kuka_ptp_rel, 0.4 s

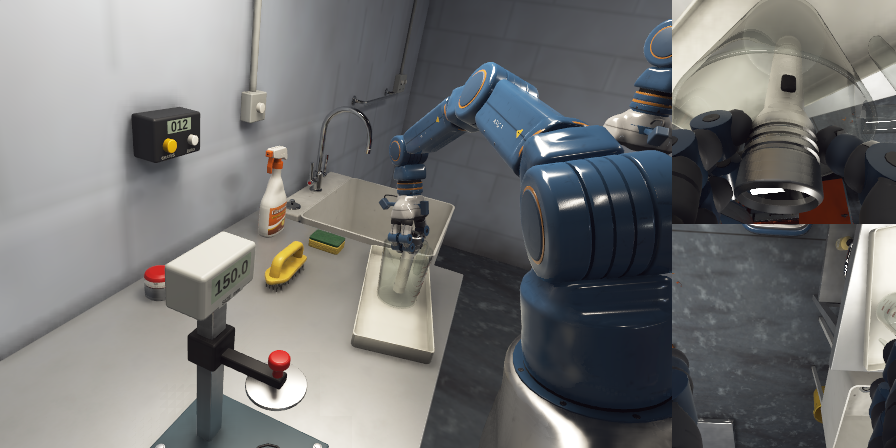R joints -29 38 8 89 -23 67 -42, 444 62 428, 0 0 -100, 0 100 0, 115, tips 0 -72 116, 15 70 117, -15 70 117. L joints 13 69 -39 55 30 72 117, 516 391 160, -17 -28 -94, 93 -36 -6, 34, tips 0 29 115, 15 -28 117, -15 -27 116. Torso joints 416. Camera -395 284 592, 86 29 -42, 38 -92 15

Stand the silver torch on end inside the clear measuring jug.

R: PTP_REL {A1 0.02, A2 0.04, A3 0.00, A4 -0.06, A5 0.00, A6 0.02, A7 -0.03}
L: PTP_REL {A1 0.68, A2 1.38, A3 0.28, A4 -1.28, A5 0.23, A6 -0.28, A7 0.14}
L: GRIP(19.4)
